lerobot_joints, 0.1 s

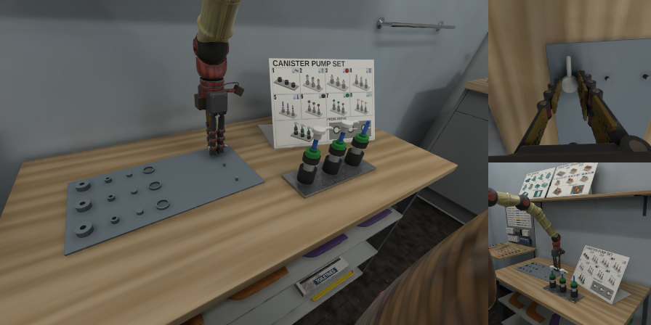R joints -7 61 27 53 0 38 -96, 747 83 39, 0 0 -100, -98 -21 0, 29. Torso joints 409. Base. Camera 156 201 397, 76 -29 -57, -32 -95 6
{"j1.pos": -6.5, "j2.pos": 60.7, "j3.pos": 27.2, "j4.pos": 53.1, "j5.pos": 0.1, "j6.pos": 38.4, "j7.pos": -95.7, "grip.pos": 22, "t1.pos": 408.8, "forward.pos": 0.0, "left.pos": 0.0, "turn_left.pos": 0.0}

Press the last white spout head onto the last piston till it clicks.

{"j1.pos": -6.4, "j2.pos": 58.9, "j3.pos": 27.4, "j4.pos": 54.3, "j5.pos": 0.1, "j6.pos": 38.7, "j7.pos": -95.8, "grip.pos": 15, "t1.pos": 408.9, "forward.pos": 0.0, "left.pos": 0.0, "turn_left.pos": 0.0}
